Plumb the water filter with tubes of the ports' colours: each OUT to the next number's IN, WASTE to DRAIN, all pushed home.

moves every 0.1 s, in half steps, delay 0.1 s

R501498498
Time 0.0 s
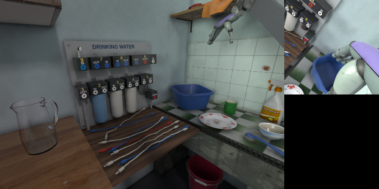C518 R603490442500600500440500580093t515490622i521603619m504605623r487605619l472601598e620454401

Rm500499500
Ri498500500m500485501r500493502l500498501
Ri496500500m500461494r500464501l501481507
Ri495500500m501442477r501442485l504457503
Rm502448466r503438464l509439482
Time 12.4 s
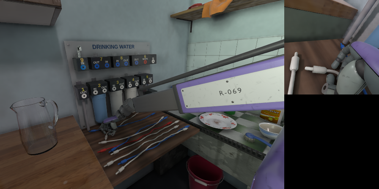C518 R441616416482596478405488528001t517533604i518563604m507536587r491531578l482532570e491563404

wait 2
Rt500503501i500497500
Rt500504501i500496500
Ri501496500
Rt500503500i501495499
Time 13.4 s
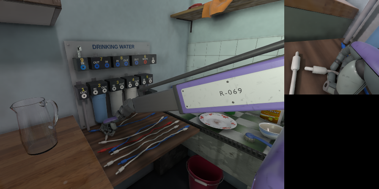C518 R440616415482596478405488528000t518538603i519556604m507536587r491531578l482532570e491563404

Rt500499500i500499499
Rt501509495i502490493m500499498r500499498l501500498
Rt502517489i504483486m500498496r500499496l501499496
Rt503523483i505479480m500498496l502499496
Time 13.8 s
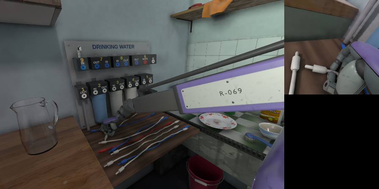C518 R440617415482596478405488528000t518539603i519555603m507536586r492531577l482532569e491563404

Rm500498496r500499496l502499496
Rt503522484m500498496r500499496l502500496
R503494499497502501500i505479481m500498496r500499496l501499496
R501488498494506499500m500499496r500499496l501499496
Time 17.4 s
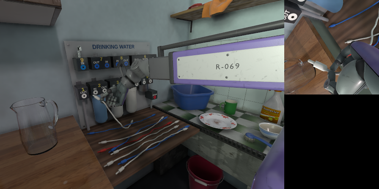C518 R448548382417519448493590544000t518540603i519555604m507532569r492529563l483531555e510512373

R500446476459536494500
R493448481459536494500
R483454494461534495500t501512493i503487490m500500501
R458482522470524497500t502514491i504485488
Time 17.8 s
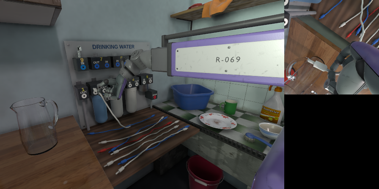C518 R446537378406510467505599516000t518540603i519555604m507532569r492529563l483531556e509504368

R438514552485512499500t502517489i504483486
R431544571496504500500t502519487i505481484
R437560577t502521485i505480482
R449564571t503522482i506478479
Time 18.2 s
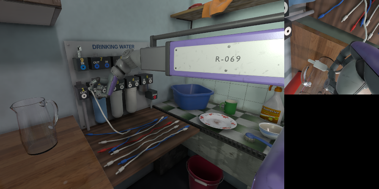C518 R433542390404508474507600505000t518540603i519555604m507532570r492529563l483531556e496510381

R457558564
R467548551
R477534535
R490518517
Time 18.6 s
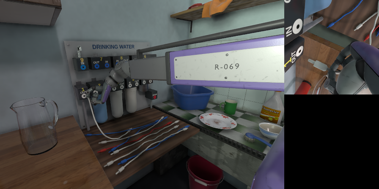C518 R424553402404508474507600505000t518541603i519555604m507532570r492529563l483531556e488519392

Rt502519486i505481483m500500499
Rt502515490i504484487r500500498l501500499
R503496499t501510494i503488491
Rl501500500
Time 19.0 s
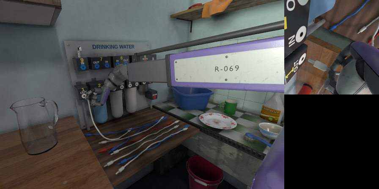C518 R423555403404508474507600505000t518541603i519555604m507532569r492529563l483531555e487520392

Rr500500499
Rl501500502
R501498503
R497496507502496501500r499500500
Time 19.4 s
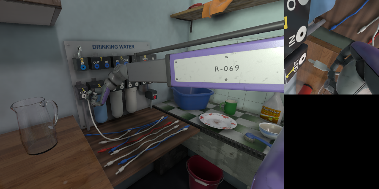C518 R423555403404508474507600506000t518540603i519555604m507532569r492529563l483531556e487520393

R495496511503492504500
R494496513m500500501
R494498513
R495496511
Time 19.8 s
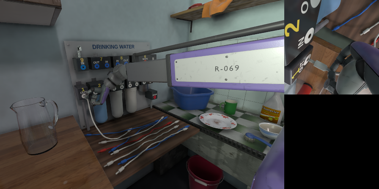C518 R421555406405507471505600507000t518540603i519555604m507532570r492529564l483531556e485520396

R494496513
R491498514t501512493i503487490
R491498515t502514491i504485488
R491500515t502517488i504483485
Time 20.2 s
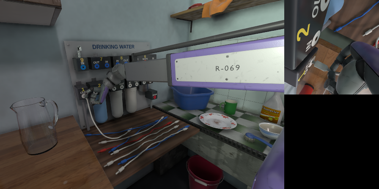C518 R420555408405507471506600507000t518540603i519555604m507532570r492529564l483531556e484520398

R490500517t502519486i505481483
R488500521t503521484i506480481
R488498521t504522483i506479480
hold
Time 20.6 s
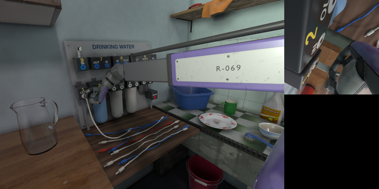C518 R418555409405507471506600507000t517541603i519554603m507532570r492529564l483531556e482521400

hold
hold
R495500511
R498500508
R500500504
